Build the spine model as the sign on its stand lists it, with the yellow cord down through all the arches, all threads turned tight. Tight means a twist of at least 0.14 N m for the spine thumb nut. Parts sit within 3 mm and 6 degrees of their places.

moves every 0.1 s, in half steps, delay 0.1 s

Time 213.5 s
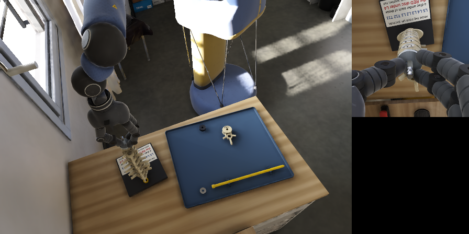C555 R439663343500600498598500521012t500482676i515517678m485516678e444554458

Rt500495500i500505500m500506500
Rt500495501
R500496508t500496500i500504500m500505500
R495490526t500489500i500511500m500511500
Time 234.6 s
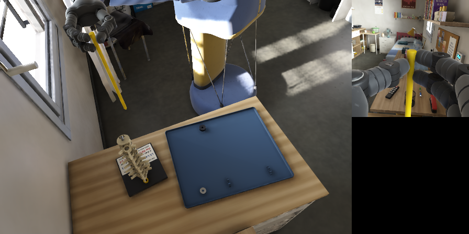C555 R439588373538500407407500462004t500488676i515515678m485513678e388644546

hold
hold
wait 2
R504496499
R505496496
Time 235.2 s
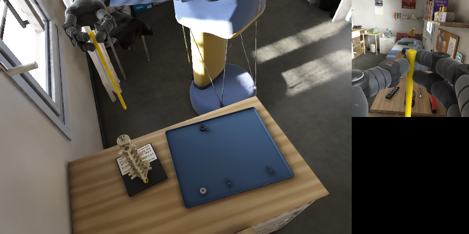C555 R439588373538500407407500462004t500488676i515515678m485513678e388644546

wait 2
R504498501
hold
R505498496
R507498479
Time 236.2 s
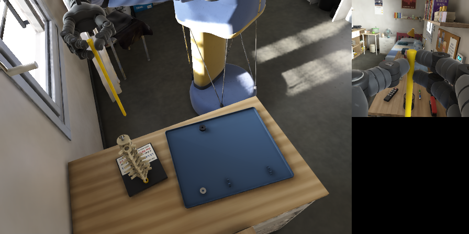C555 R441588360538500408408500462004t500488676i515515678m485513678e387640532

R514498401e503466420
R511500420e504462441
R510506445e504472462
R505520474e502490485
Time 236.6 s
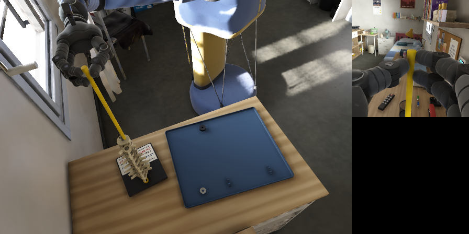C555 R442590340538500407407501462004t500488676i515515678m485513678e388632519

R504528493e501496502
R502526499e500498506
R502518501e499502504
R504508501e500500500
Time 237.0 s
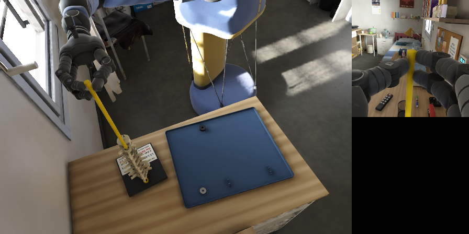C555 R443595338537500407407501463004t500488676i515515678m485513678e388631520

hold
hold
R502500499
R502516499e500502500
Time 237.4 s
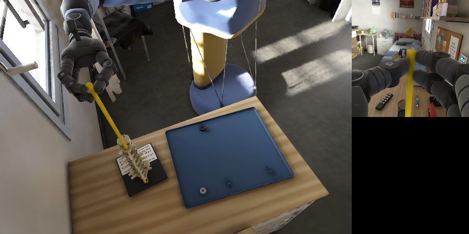C555 R443596338537500407407501463004t500488676i515515678m485513678e388630521

R504534501e500492508
R504550501e500486515
R502558499e500484515
R504562499500498500500e501480510
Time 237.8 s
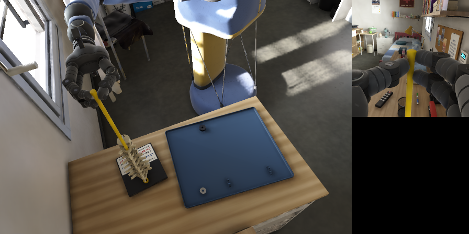C555 R443605338537500407407501463004t500488676i515515678m485513678e388627525

R506562498e502476506
R504560501e502476501
R504560501t500524487m500477489e503474497
R504560499e504474491
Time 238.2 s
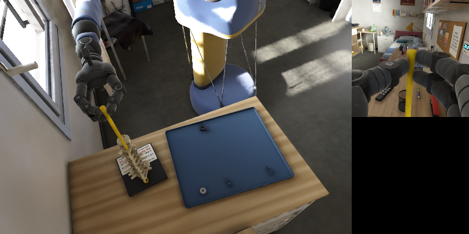C555 R443619338538500407407501462004t500488676i515515678m485513678e388621527

R504560499e505472486
R504550499e504478484
R504538499e504482484
R504520499
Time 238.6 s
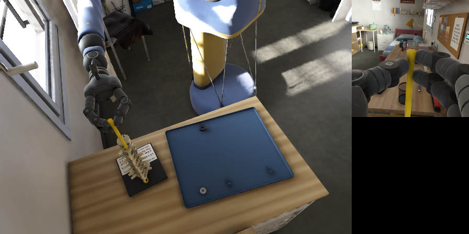C555 R443632338538500407407501462004t500488676i515515678m485513678e389615525

hold
R502496501
hold
R504500501
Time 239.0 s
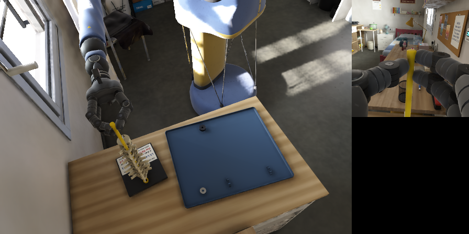C555 R443633338538500407407501462004t500488676i515515678m485513678e389614525

R504516501e501494489
R504534499e504484478
R504548499e505480474
R502556499e506480469
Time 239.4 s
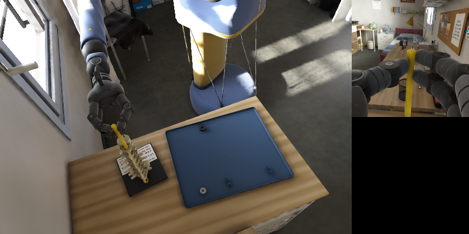C555 R443639338538500407407501462004t500487676i515515678m485513678e390610523

R502556499e508478462
R504556501e509482458
R504546501e508488460
R502534499e505494467
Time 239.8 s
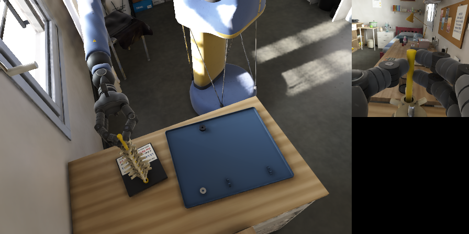C555 R443652338538500407407501462004t500487676i515515678m485513678e392605516

R502516499e502500479
R504504501
hold
hold
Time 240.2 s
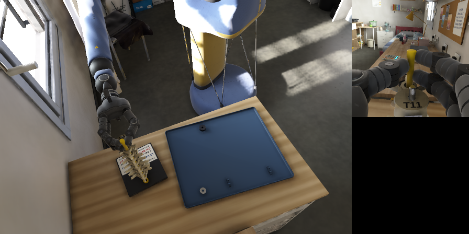C555 R443655338538500407407501462004t500487676i515515678m485513678e392604515

hold
Rt500519491i500483493m500483492
Rt500506497i500494498m500494498
Rt500499500i500501500m500501500
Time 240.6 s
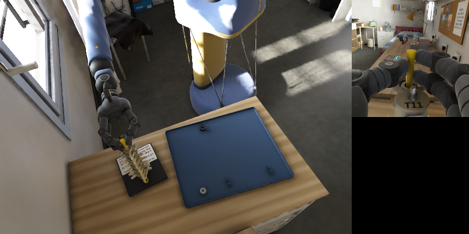C555 R443655338538500407407501462005t500487676i515515678m485513678e392604515

Rt500498500i500502500m500502500
Rt500498500i500503500m500504500
Rt500497500i500504500m500504500
Rt500495500i500504500m500504500
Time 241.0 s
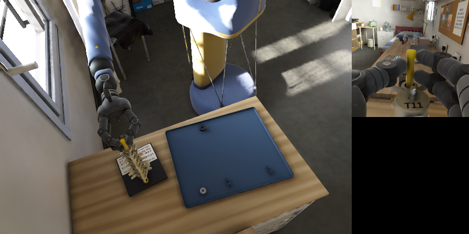C555 R443655338538500407407501462012t500483677i515518678m485517678e392604515

Ri500501500
hold
hold
R502494501
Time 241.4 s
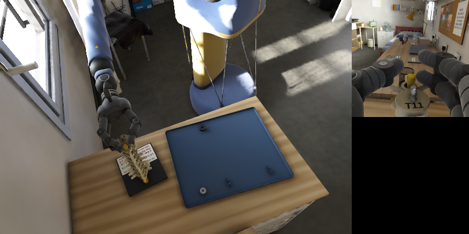C555 R443655338538500407407501462017t500479677i515519678m485519678e392604515

R500478508e509474493
R498462515e517442493
R497458518e521432494
R497462513e522442488
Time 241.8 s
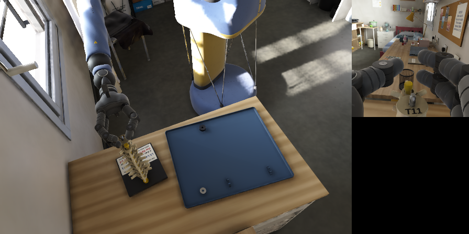C555 R442649341537500407407501463018t500479677i515519678m485519678e395593515

R500478506e513470488
hold
hold
hold
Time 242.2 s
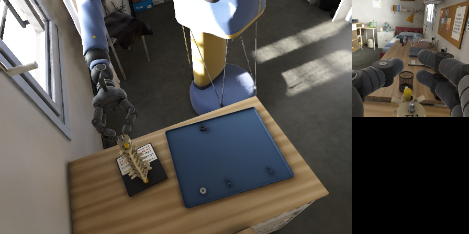C555 R441647341537500407407501463018t500479677i515519678m485519678e397588515

Rt500499500i500501500
Rt500490504i500510503m500510503
Rt500471507i500533507m500533507
Rt500443504i500550504m500550504
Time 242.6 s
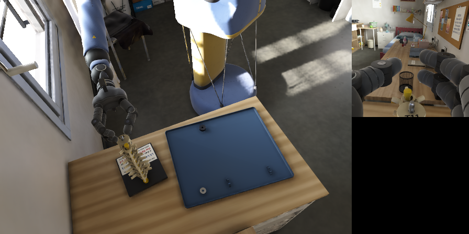C555 R441647341537500407407501463041t500468681i515531682m485531682e397588515

Rt500442497i500557497m500557497
Rt500461493i500542493m500541493
Rt500480493i500523494m500523494
hold
